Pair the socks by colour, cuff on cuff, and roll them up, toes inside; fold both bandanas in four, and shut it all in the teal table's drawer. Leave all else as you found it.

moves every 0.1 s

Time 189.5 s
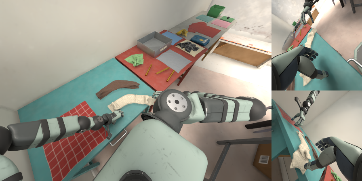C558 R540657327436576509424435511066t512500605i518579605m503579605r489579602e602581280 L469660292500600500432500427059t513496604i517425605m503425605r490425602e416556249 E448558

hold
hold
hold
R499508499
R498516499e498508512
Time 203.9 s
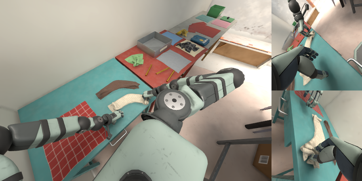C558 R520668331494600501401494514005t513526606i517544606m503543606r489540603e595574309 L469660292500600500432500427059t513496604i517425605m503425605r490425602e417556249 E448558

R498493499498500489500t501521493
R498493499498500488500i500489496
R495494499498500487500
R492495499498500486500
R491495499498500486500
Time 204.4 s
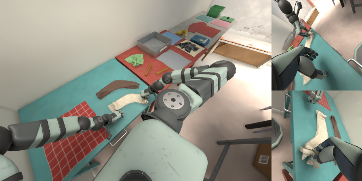C558 R519665331518598497403518514005t513525606i517543606m504543606r489539602e589572319 L469660292500600500432500427059t513496604i517425605m503425605r490425602e417556249 E448558

R491495500498501486500
R491496500498501486500
R491496499498500486500
R491496499498500486500
R491496500498500485500
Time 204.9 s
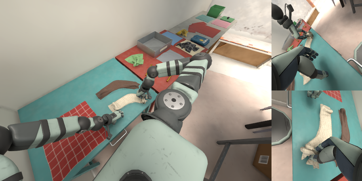C558 R515663332543590494411543513005t513525606i517543606m504542606r489539602e574575335 L470660292500600500432500427059t513496604i517425605m503425605r490425602e417556249 E448558

R490498500498500484500
R488501499498500484500
R486502500498500484500
R486502500497500483500
R487502499497500483500e444501513
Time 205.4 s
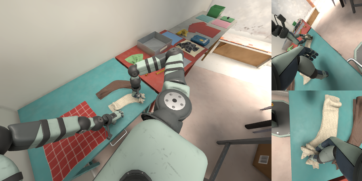C558 R510663333568573490428569510005t513525606i517542605m504542606r489539602e547577348 L470660292500600500432500427059t513496604i517425605m503425605r490425602e417556249 E448558

R487502499498500483500e444498508
R488504500499500486500t501522493e449496504
R490507499498500488500e453497501
R491507500498500489500e457499498
R491506500499500490500e461500495
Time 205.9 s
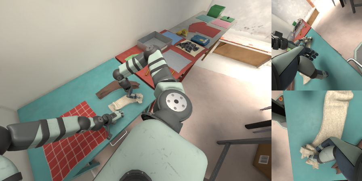C558 R504665333585552488449586507005t513525606i517542605m504542606r489539602e520575350 L470659292500600500432500427059t513496604i517425605m503425605r490425602e418555249 E448558

R495503499500500494500
R499501499
hold
R501499499500500500500
hold
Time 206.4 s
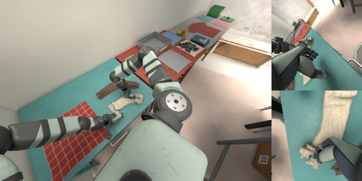C558 R503666334587547487454588507005t513525606i517542605m504542605r489539602e515576349 L470660292500600500432500427059t513496604i517425605m503425605r490425602e417556249 E448558

hold
R499498498500500501500
R500498498500500503500t501516495i500497498m500500499r500504501e503495501
R500497499501500503500t500504498i501510501m500510500r500510500e503492500
R500497499501500503500t499495498i501516500m500518500r499517500e501492501
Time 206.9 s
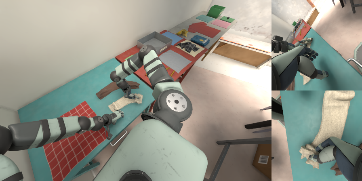C558 R503666334586549488451587507006t513525606i517543606m504545606r489543603e516574349 L470660292500600500432500427059t513496604i517425605m503425605r490425602e417556249 E448558

R500497499500500503500t499493499i501518500m500516500r500517499e503494502
R500497499500500504500t499492499i501515497m500511500e505492501
R499497499501499505500t500496500i500507499m500504500e506492501
R498497499501500506500i500501500
R498497499501500506500
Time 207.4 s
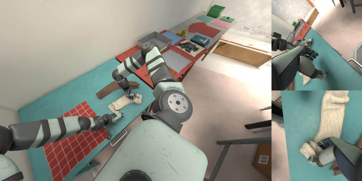C558 R502665334582557488444582508030t512518604i518561605m504560605r489559602e520570350 L470660292500600500432500427059t513496604i517425605m503425605r490425602e418556249 E448558

R497496499501500507500t500501500
R495496500501500506500
R492496500501500505500
R491496500501500505500
R491495500501500506500
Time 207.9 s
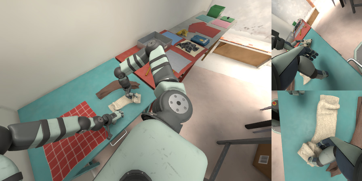C558 R499663334576565489436576509029t512519604i518560606m504560605r489560602e524569350 L470660292500600500432500427059t513496604i517425605m503425605r490425602e417556249 E448558

R491495500501500506500
R492495500501500506500
R495492500501500509500
R498488499502500513500
R500485499503500515500
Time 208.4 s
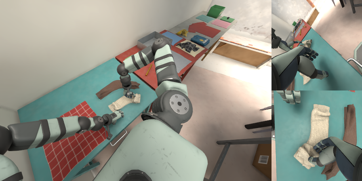C558 R495660335563577491424564511028t512519604i518560606m504560605r489560602e534567350 L470660292500600500432500427059t513496604i517425605m503425605r490425602e418556249 E448558

R501485499503500515500
R500486499502500515500
R499488499502500514500
R500492499501500508500
hold
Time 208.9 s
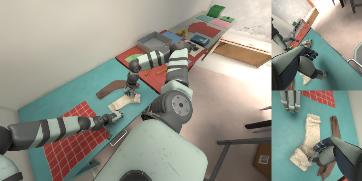C558 R493654335542591494410543513028t512519604i518560606m504560605r489560602e552568347 L470660292500600500432500427059t513496604i517425605m503425605r490425602e417556249 E448558

R499499499500500500500
hold
hold
Rt500497501i499504501m500496498
Rt500488502i498514502m500486489r501491496
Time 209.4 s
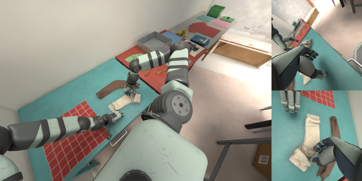C558 R493654335542591494410542513029t512519604i518561606m504560605r489560602e552568347 L470660292500600500432500427059t513496604i517425605m503425605r490425602e417556249 E448558

R501499498t500478501i496523500m501478474r502476479
Rt500475498i496524497m502480466r502474462
Rt501481497m501490472r502485463
Rt500489497m501498484r501496476
Rm500499493r500501489
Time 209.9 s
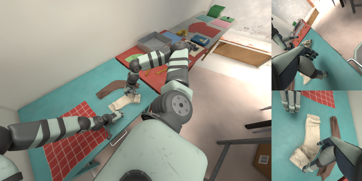C558 R493654335542590494410543513058t513491604i513586605m505536568r492534561e553568347 L470660292500600500432500427059t513496604i517425605m503425605r490425602e417556249 E448558

Rm500500495r500500494
hold
hold
R500499499500499500500t500502501i499499500
R502499498499493502500t500509502i499496501
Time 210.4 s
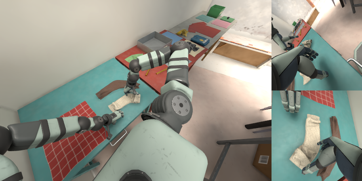C558 R493654335542590494410543512060t512489603i513587605m505536563r492534555e553568347 L470660292500600500432500427059t513496604i517425605m503425605r490425602e417556249 E448558

R504499498498487504500t501510502i500495501
R505498497497485504500t500508501i500497500
R505498497497485504500t500504500i500499499
R505498498497484504500i500501499
R505498498497484504500i500503499
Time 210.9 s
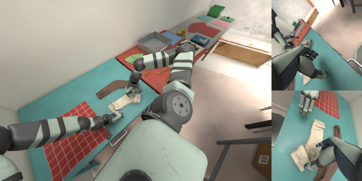C558 R495654334536593500408536485045t512500605i513577607m505536563r492534555e559571344 L470660292500600500432500427059t513496604i517425605m503425605r490425602e417556249 E448558

R504498497498485504500
R504498497498485504500t500499500i500505499
R505498498497485504500t500504500i500503499m500500499
R505499498497485504500t500501500i500506498m500501500
R505499497497484504500i500501499m501500500
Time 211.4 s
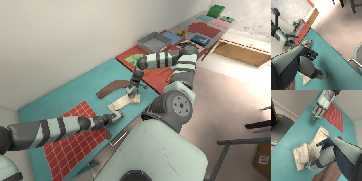C558 R497653334529596504413528460045t512501605i513580606m505536562r492534555e564572342 L470660292500600500432500427059t513496604i517425605m503425605r490425602e417556249 E448558

R505498497497484504500t500498500i500499499m500500501
R505498498497485503500t500504500i500496501m500500499
R505498498498485503500t500499500i500500499m499500500
R505498497498485504500t500501500i500499500
R505499498497485504500t500505500i500493500m500500499r500500499
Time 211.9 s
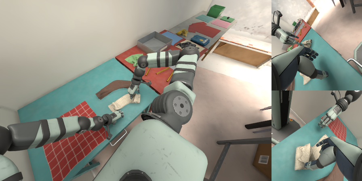C558 R499653333520598506427520435043t512502605i513579606m505537562r492534555e564572342 L470660292500600500432500427059t513496604i517425605m503425605r490425602e417556249 E448558

R505499498497484504500t500498500i500499500m501500500r500500501
R505498498497484504500i500501500r500500501
R504498498497485504500m500500501r500500501
R504498498498485504500
R505498497498485504500
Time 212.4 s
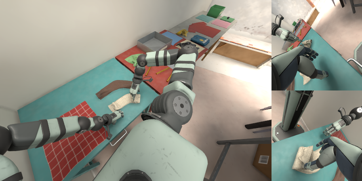C558 R502652333510599505451509413045t512500605i513579606m505537562r492534556e562571343 L470660292500600500432500427059t513496604i517425605m503425605r490425602e417556249 E448558

R505498497497485503500
R505499498497485503500
R503499498497485504500
R501499496498487503500e487489505
R502499497499491502500e485477504
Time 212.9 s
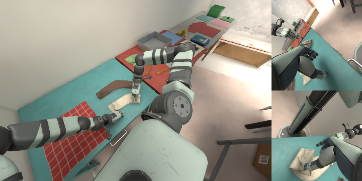C558 R504652332502600501476502403046t512499605i513579606m505537563r492534556e557568345 L470660292500600500432500427059t513496604i517425605m503425605r490425602e417556249 E448558

R502499498499493502500e480468503
R503499499499493502500e477464502
R505502500e481475501
R504508500500498500500
R503513499
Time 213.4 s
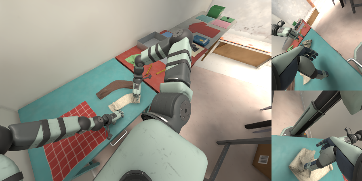C558 R505653332500600500485500401046t512499605i513579606m505537563r492534556e549556346 L470660292500600500432500427059t513496604i517425605m503425605r490425602e417556249 E448558

R502514499
R502514499
R501513498
R501513498
R502513498
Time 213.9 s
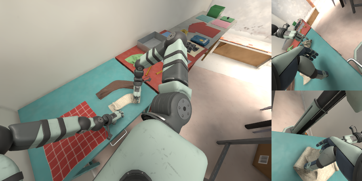C558 R506662332500600499486499401046t512499605i513579606m505537563r492534556e545559348 L470660292500600500432500427059t513496604i517425605m503425605r490425602e417556249 E448558

R502509498
R501504499
hold
hold
hold
hold
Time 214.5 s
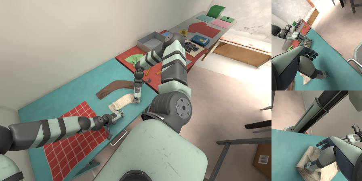C558 R506665332500600500486500401046t512499605i513579606m505537563r492534556e544560348 L470660292500600500432500427059t513496604i517425605m503425605r490425602e417556249 E448558

R498499499t500501500i500499500
R496498499t500504500i500496500
R495498499
R496499499501500500500i500496500
Rt500503500i500496500
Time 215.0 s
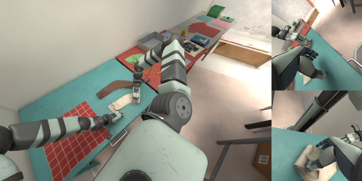C558 R504665332500600500486500401040t512503605i513574606m505537563r492534556e542560348 L470660292500600500432500427059t513496604i517425605m503425605r490425602e417556249 E448558

Rt500503500i500496500
Ri500496500
Rt500503500i500496500
Rt500503500i500496500
Rt500503500i500496500
Rt501503500i500495500
Rt501503500i500495500
Rt500504500i500495500
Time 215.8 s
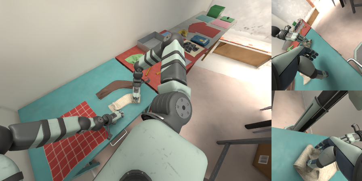C558 R504665332500600500486500401029t513509605i513565606m505537563r492534556e542560348 L470660292500600500432500427059t513496604i517425605m503425605r490425602e417556249 E448558

Rt500504500i500494500
Rt500504500i500494500
Rt500504500i500494500
Rt500505500i500494500
Rt500505500i500494500
